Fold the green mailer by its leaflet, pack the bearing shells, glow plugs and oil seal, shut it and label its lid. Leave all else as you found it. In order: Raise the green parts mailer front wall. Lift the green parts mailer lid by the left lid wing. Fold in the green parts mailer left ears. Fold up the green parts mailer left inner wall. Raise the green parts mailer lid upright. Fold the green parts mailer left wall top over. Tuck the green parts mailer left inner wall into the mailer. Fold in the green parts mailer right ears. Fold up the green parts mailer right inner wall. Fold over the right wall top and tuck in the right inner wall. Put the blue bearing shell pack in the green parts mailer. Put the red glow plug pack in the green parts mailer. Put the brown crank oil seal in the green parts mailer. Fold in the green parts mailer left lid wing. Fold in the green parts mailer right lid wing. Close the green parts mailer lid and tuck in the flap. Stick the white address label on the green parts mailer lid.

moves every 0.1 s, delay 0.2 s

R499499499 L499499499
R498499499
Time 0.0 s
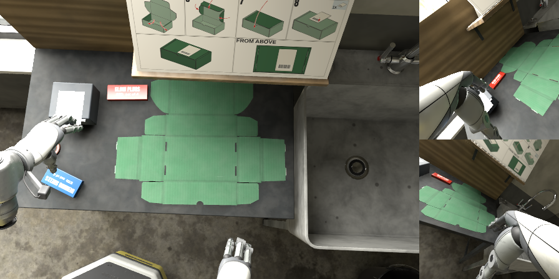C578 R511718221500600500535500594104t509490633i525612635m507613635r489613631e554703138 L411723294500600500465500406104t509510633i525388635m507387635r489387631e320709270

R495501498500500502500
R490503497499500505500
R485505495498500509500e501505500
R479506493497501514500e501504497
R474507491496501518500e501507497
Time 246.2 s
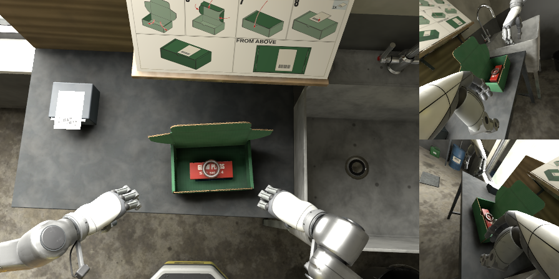C578 R544737256498600503423497564036t514525634i525577635m506578635r489578631e618711174 L447733254512599496429505430051t513483634i525415635m507416635r489415632e357631218

R500477535506519503500 L500499525495487487500
R499477536506519502500 L500500525495487487500
R499478536505519502500 L500500525495488487500
R498478536505519502500 L501500525495488486500
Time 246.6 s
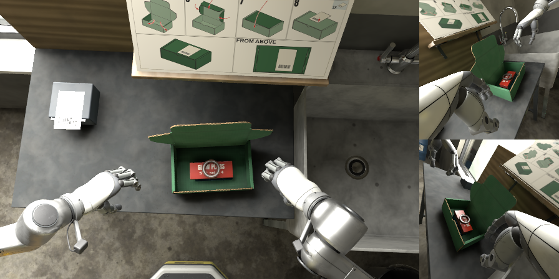C578 R544727272495599511444489582037t514524634i525578636m506578635r489578631e613713184 L449732265530595491444510418051t513483634i525415635m507416635r489415632e351642217

R498477535506519502500 L501500524496487487500
R498477535506519502500 L501500523496487487500
R496476536505519503500 L501500524495487487500
R492476535505518502500 L501501524495488487500
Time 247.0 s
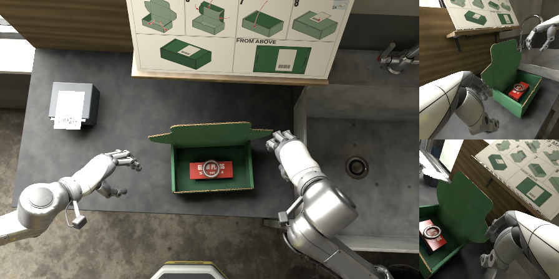C578 R544718288496598518469481593037t514524634i525578636m506578635r489578631e605715196 L450732276549587490462511408051t513483634i525415635m507416635r489415632e348655216

R483480527504513501500 L502501524495488487500
R477485516 L502501524495487487500
R484491507502502500500 L501500525496487487500
R495496501 L502500527496487487500
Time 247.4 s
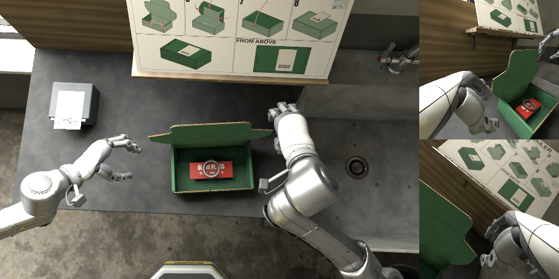C578 R542709302498597524492475597037t514524634i525578636m506578635r489578631e594713210 L451732286564577493478509403051t513483634i525415635m507416635r489415632e347668216

L503500532496488488500
R501500499500500500500 L504501536496490490500
L503501535498493494500
L503499530
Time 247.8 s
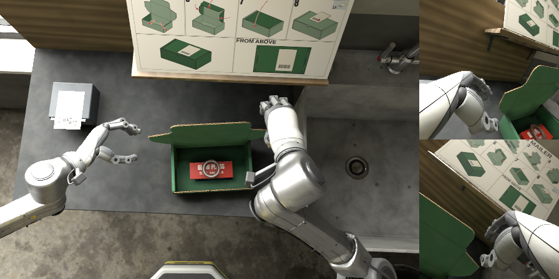C578 R536706305498596526495474596037t514524634i525578636m506578635r489578631e590713214 L452732300579562501499503400051t513483634i525415635m507416635r489415632e349682216

L502498517
L501498505
L500498499500500500500
hold
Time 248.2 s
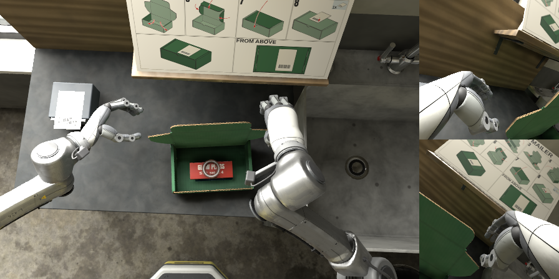C578 R537707306499597526495474596037t514524634i525578636m506578635r489578631e590713214 L453732313582557504505500400051t513483634i525415635m507416635r489415632e355684222

hold
hold
hold
R500499498 L501499499
R500498497
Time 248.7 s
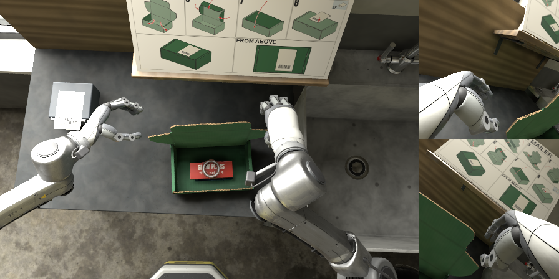C578 R537707306499597526495474596037t514524634i525578636m506578635r489578631e590713214 L453732313582557504505500400051t513483634i525415635m507416635r489415632e356684222

L501499499
R500499499
hold
hold
hold
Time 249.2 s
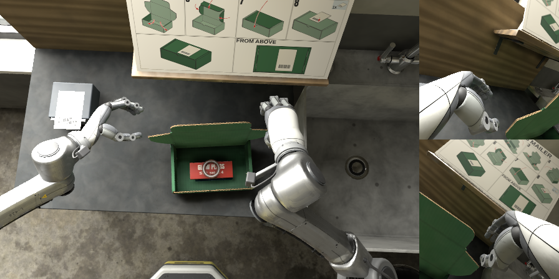C578 R537706305499597526495474596037t514524634i525578636m506578635r489578631e590713214 L454732313582557504505500400051t513483634i525415635m507416635r489415632e356684222

hold
Le501512498
Le501518496
Le501519495
Le503522495
Le505528493
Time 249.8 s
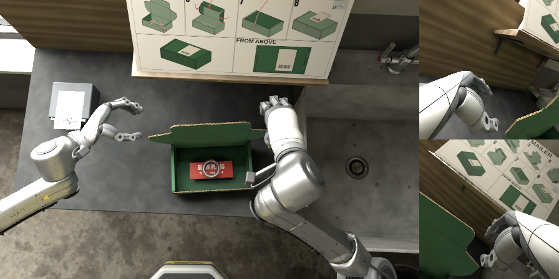C578 R536707305499597526495474596037t514524634i525578636m506578635r489578631e590713214 L454732313582557503504500400051t513483634i525415635m507416635r489415632e355688221

Le508532493
Le511536492
Le515540491
L501499499e520543490
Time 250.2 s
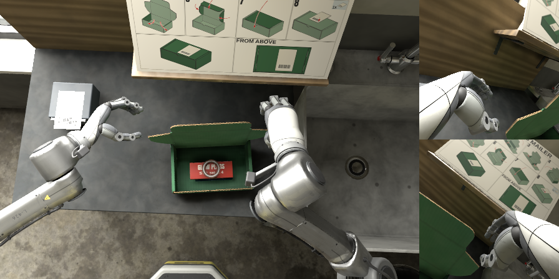C578 R537706305499597526495474596037t514524634i525578636m506578635r489578631e590713214 L454732313582557503504500400051t513483634i525415635m507416635r489415632e357699217

Le522540491
hold
hold
L500499499
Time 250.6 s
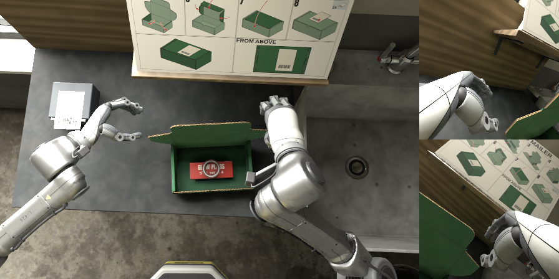C578 R537706305499597526495474596037t514524634i525578636m506578635r489578631e590713214 L454732313582557503504500400051t513483634i525415635m507416635r489415632e363716212

hold
hold
R492499498
R479498498
R465498498
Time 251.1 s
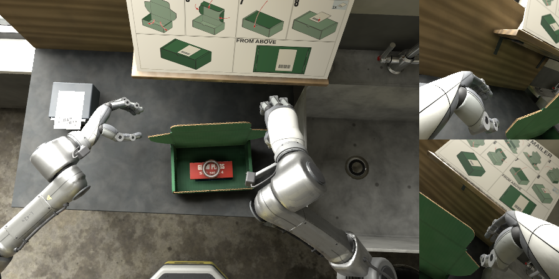C578 R536706305499597526495474596037t514524634i525578636m506578635r489578631e590713214 L454732313582557504505500400051t513483634i525415635m507416635r489415632e364717212

R456498497
R452499496
R452499496
R458500496
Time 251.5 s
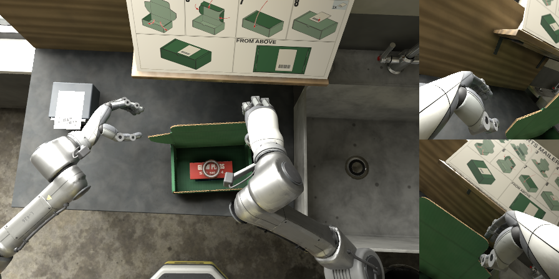C578 R523706305498597526495474596037t514524634i525578636m506578635r489578631e581714220 L454732313582557504505500400051t513483634i525415635m507416635r489415632e364717212

R467501496
R479500497
hold
hold
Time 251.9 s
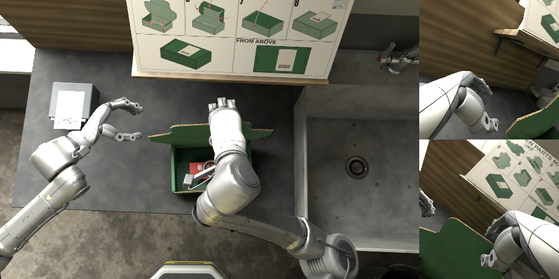C578 R505707304499597526495474596037t514524634i525578636m506578635r489578631e568714226 L454732313582557504505500400051t513483634i525415635m507416635r489415632e364717212

Ri500499500
R501499499t500503500i500496500m500497500r500497500
Rt501504500i500494500m500496500r500495500
Ri500494500m500496500
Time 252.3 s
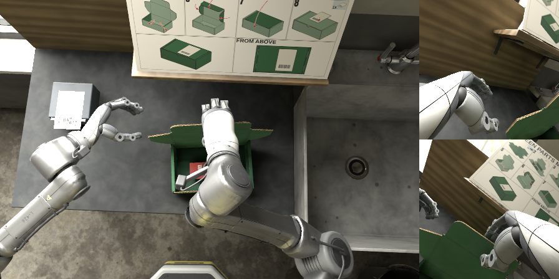C578 R503707304499597526495474596037t514524634i525578636m506578635r489578631e567714227 L454732313582557504505500400051t513483634i525415635m507416635r489415632e364717212

Rt501504500i500494500m500496500r500495500
Ri500494500m500496500r500496500
Rt500503500i500494499m500496500r500495500
Rt501503500i500494499m500496500r500495500
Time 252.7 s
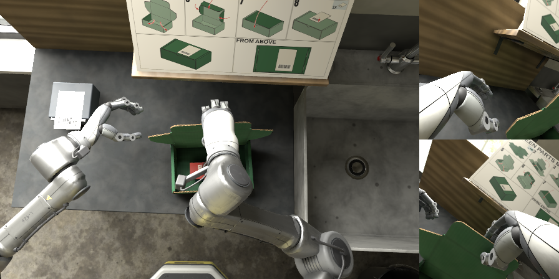C578 R503707304499597526495474596029t515528634i525571636m506574635r489573631e567714227 L454732313582557504505500400051t513483634i525415635m507416635r489415632e364717212

Rt501504500i500495500m500496500r499495500
Rm500496500r499495500
Rt501504500i500496500m500496500r500495500
Rt501504500i500495500m500496500r500495500
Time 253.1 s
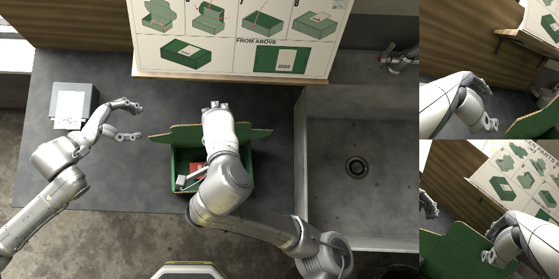C578 R503707304499597526495474596017t515532634i525563635m506568635r489567631e567714227 L454732313582557504505500400051t513483634i525415635m507416635r489415632e364717212

Ri500495500m500496500r500495500
Rt501504500i500495500m500496500r500495500
Rm500496500r500495500
Rt501504500m500495500
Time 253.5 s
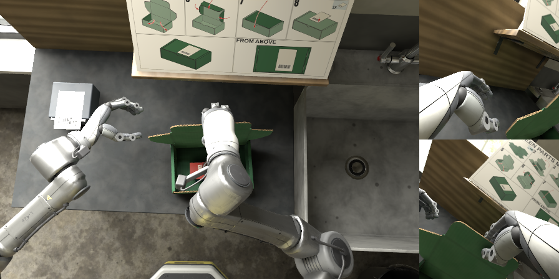C578 R503707304499597526495474596008t516537634i525558636m506563635r488560631e567714227 L454732313582557504505500400051t513483634i525415635m507416635r489415632e364717212

Rt500499500i499499500m500495500
Rt500501500m500498500r500499500
Rt501511497i498493498m500499499r500498499
Rt502522492i497487494m500497497r500496498
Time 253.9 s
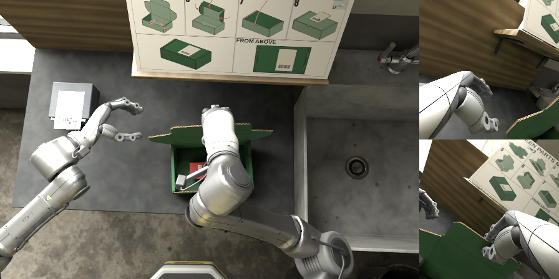C578 R503707304499597526495474596002t517538634i525556636m506557635r488557632e567714227 L454732313582557504505500400051t513483634i525415635m507416635r489415632e364717212

Rt503528488i497484492m500495496r500495498
Rt503526488
Rt503526489i495484493m500495498
R500500498t503527489
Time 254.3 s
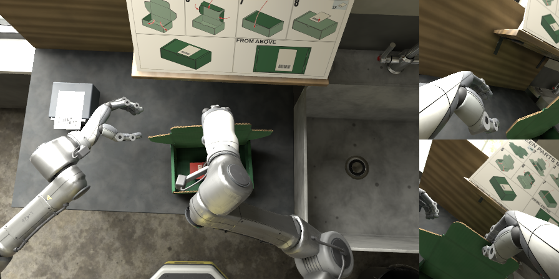C578 R503707304499597526495474596000t517541634i526554635m506556634r488556631e567714227 L454732313582557504505500400051t513483634i525415635m507416635r489415632e364717212

Rt503527489r501495498
Rt503527488 L507499501
Rt503527488 L517499505
R501501500t503527488i492484492 L524499505
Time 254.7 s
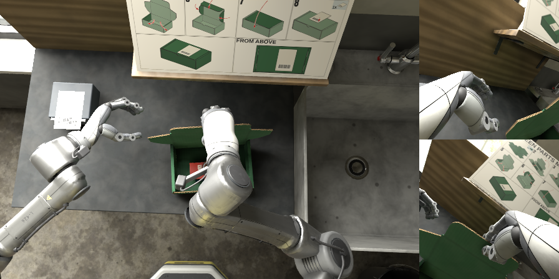C578 R503707304499597526496474596000t517540634i529553635m507555634r488555631e567715227 L454732313582557504505500400051t513483634i525415635m507416635r489415632e364717212

Rt504527488 L525499503
R501502499t504527489i493483492m499496498 L518499501
Rt503526489i497483492 L509499499
R501503499t503526489
